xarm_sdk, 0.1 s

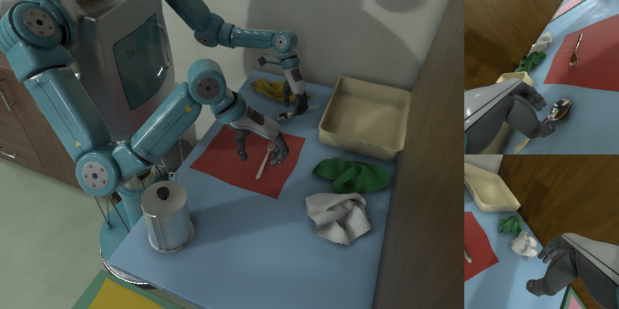R 511 -171 1032, 0 0 -100, 96 26 0, 49, tips 15 15 124, 21 79 125, 4 79 125. L 488 286 840, -4 0 -100, -78 62 3, 37, tips 15 -21 124, 21 -73 125, 4 -73 125. Base. Camera 661 -713 1582, -26 67 -70, 93 37 0
right.set_servo_cartesian([511.2, -171.0, 1032.5, -179.9, 0.0, 105.3])
right.set_gripper_position(434)
right.move_thumb(15.1, 15.0, 124.2)
right.move_index(21.1, 79.1, 125.3)
right.move_middle(4.2, 78.9, 125.1)
left.set_servo_cartesian([488.0, 286.0, 840.0, 178.3, -1.5, -128.2])
left.set_gripper_position(325)
left.move_thumb(14.7, -21.2, 124.5)
left.move_index(21.1, -72.8, 125.2)
left.move_middle(4.0, -73.1, 125.4)
base.move(0.0, 0.0, 0.0)

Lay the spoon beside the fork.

right.set_gripper_position(433)
right.move_thumb(15.6, 14.7, 124.4)
right.move_index(21.1, 78.9, 125.3)
right.move_middle(4.2, 78.8, 125.1)
left.set_servo_cartesian([479.5, 275.6, 840.9, 177.1, -0.8, -128.2])
left.set_gripper_position(393)
left.move_thumb(14.7, -17.9, 124.5)
left.move_index(21.1, -76.0, 125.2)
left.move_middle(4.0, -76.3, 125.3)
